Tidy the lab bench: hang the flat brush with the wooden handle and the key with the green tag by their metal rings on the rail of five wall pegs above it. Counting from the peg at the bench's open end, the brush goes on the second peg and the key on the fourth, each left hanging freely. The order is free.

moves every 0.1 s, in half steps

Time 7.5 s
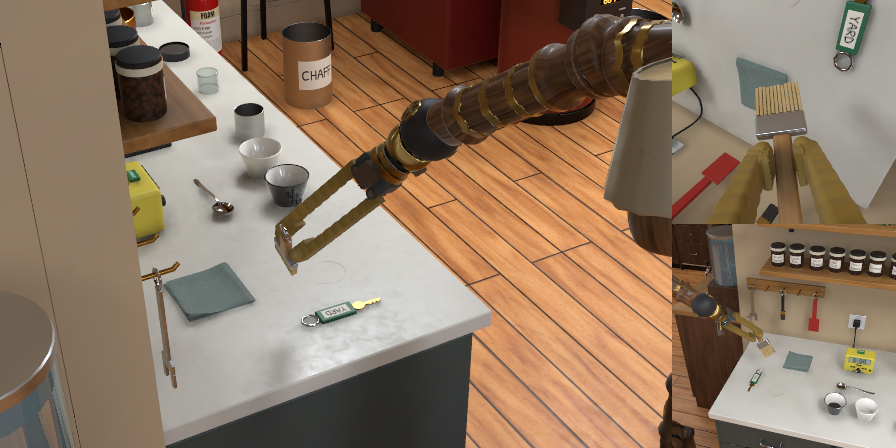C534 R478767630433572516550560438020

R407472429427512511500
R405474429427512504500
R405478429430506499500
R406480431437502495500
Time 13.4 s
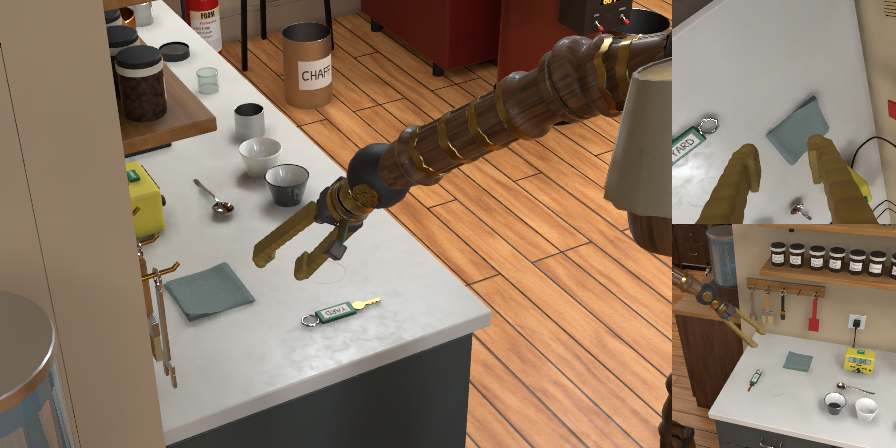C534 R474775628453578542413452491051

R533520525460540502500
R538524528451546504500
R536526528445548505500
R537530526440548508500
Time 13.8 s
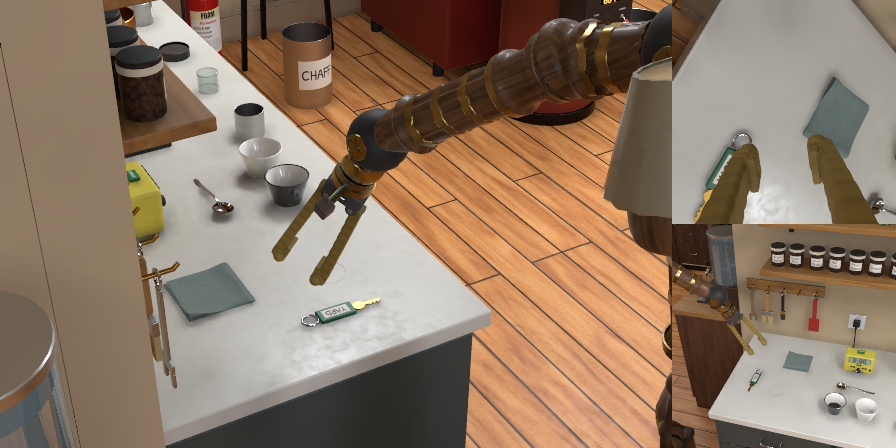C534 R482781634461589525420454539051

R535532525437546513500
R533534525434544516500
R531536524432542518500
R530540522433538520500
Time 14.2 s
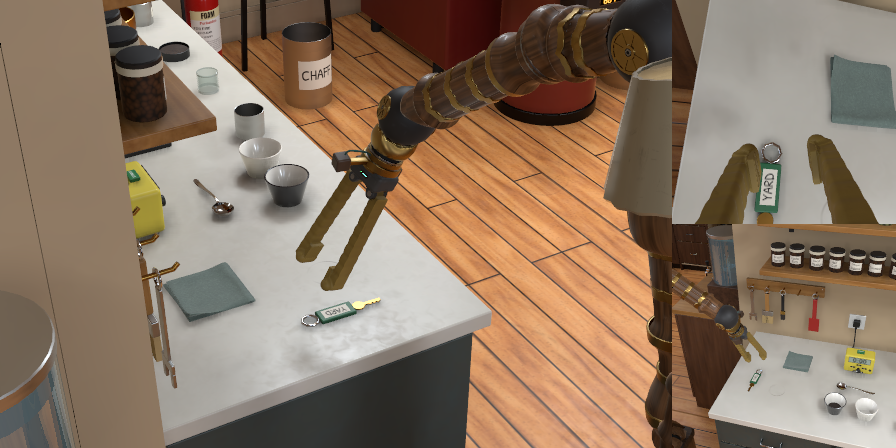C534 R489788639455589497441473576051

R524548520442530518500
R520556517451522513500
R514548512470512505500
R507534506485504500500
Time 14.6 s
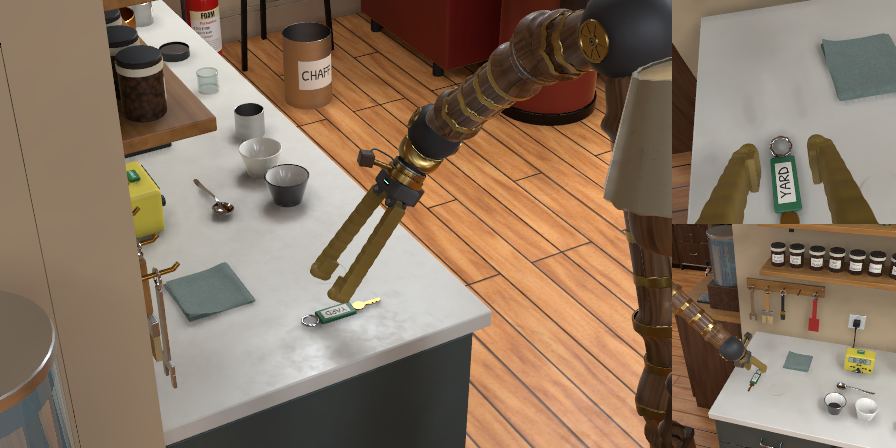C534 R493799643443578475458499591051

R504518501
hold
hold
hold
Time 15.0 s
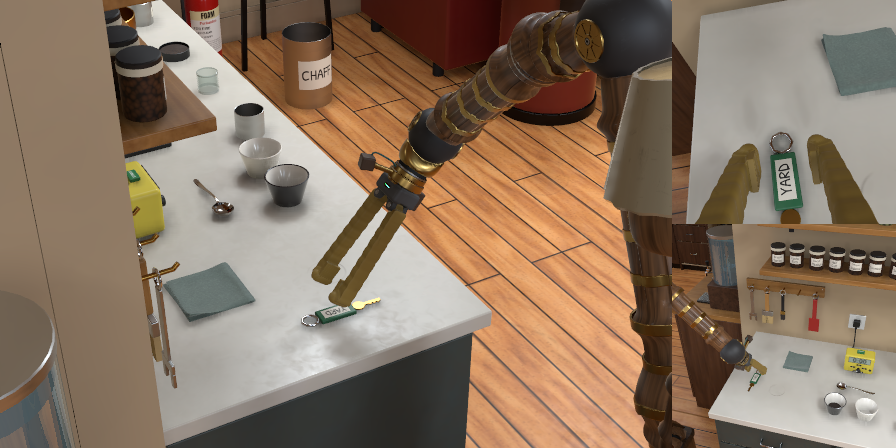C534 R494801643443578474458500591051

R499504498
R497512495
R496524493500498498500
R494532492
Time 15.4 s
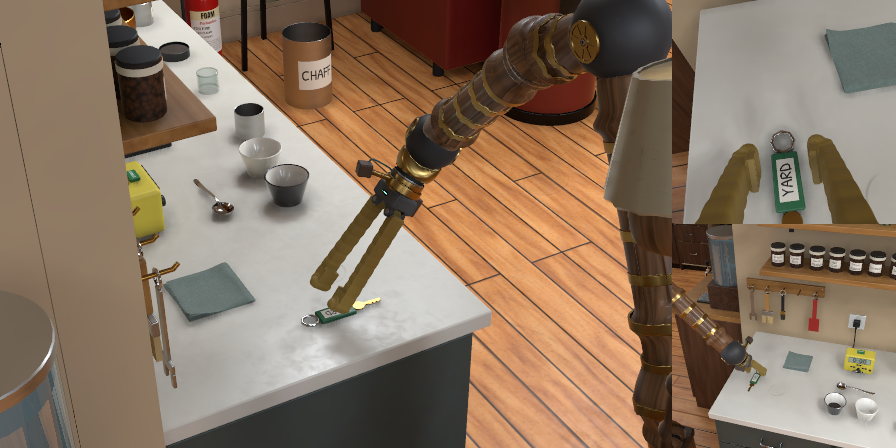C534 R493804642444579474458500591051

R495534495
R499532498
R498524500
R500516500
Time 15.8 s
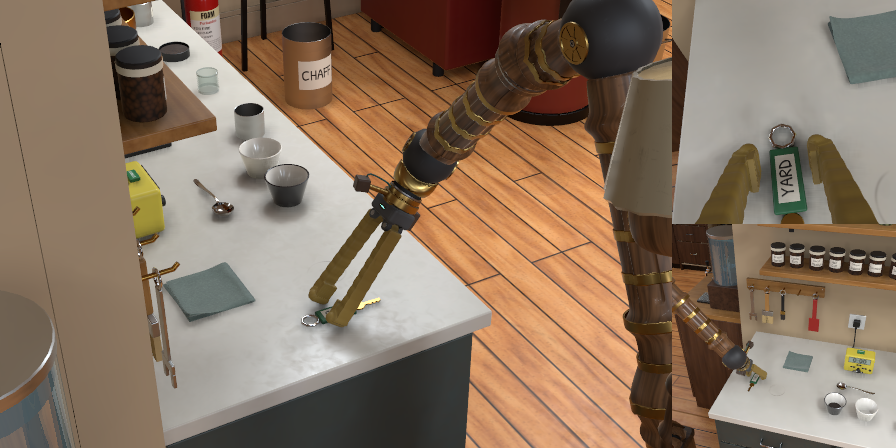C534 R492811641444579474457500590051

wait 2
R500500498500500500494
R500498498500500500490
R500498500500500500460
R500498500500500500460
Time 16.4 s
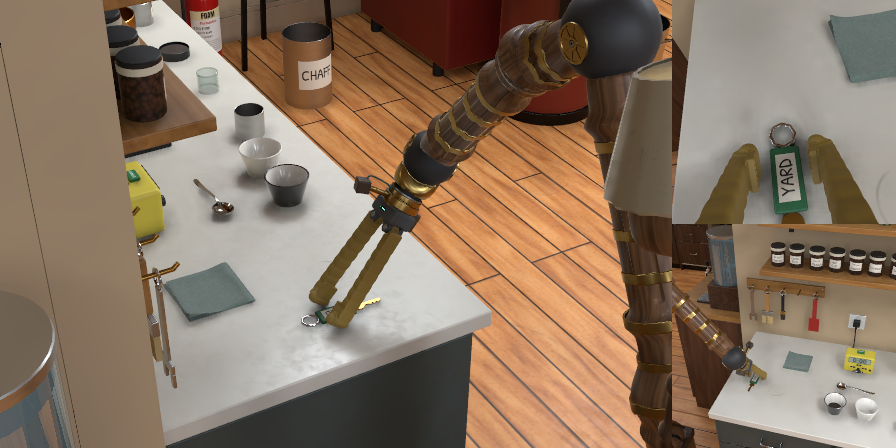C534 R492811641444579474457500590051

R500500500500500500460
R500500500500500500460
R500498500500500500465
hold
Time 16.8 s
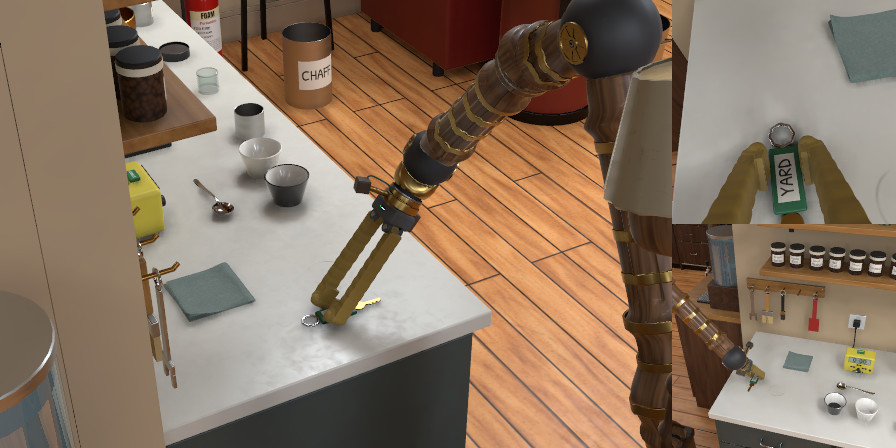C534 R492811641444579474457500590032

hold
R500498500
R500488500
R500474500
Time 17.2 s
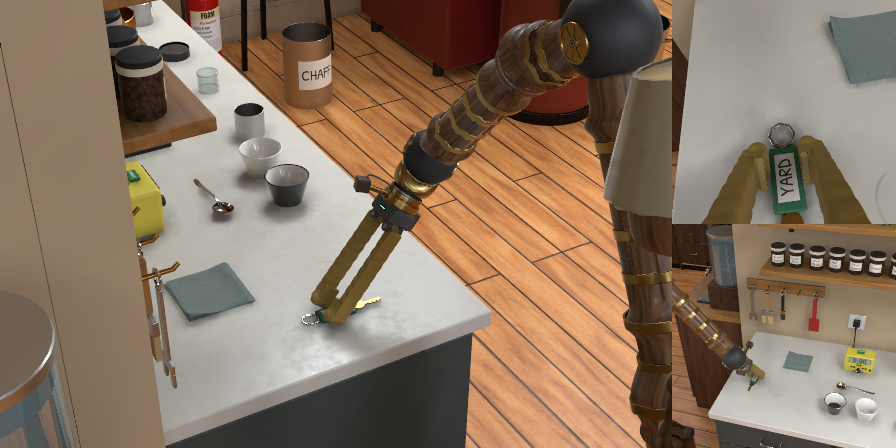C534 R492810641444579474457500590031

R498450501501500504500
R489426503499502510500
R472408505490506524500
R455398507479508536500
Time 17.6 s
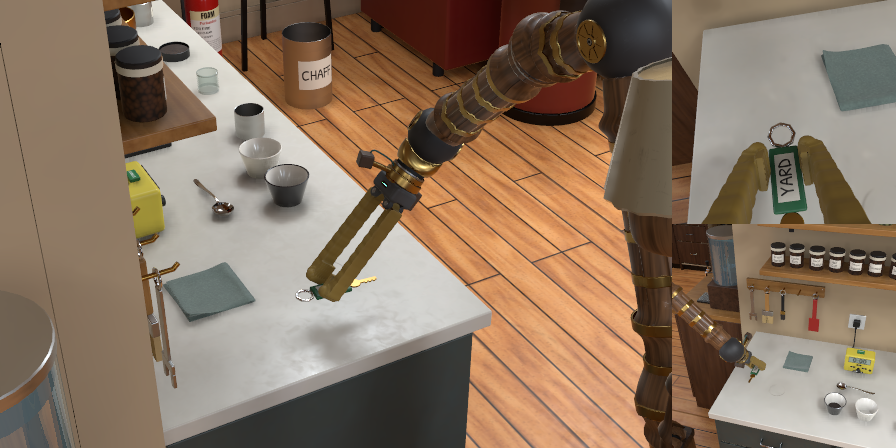C534 R490798641440576474459498591031

R437400511470506546500
R425406512466506553500
R414412513464504559500
R408418514466502560500
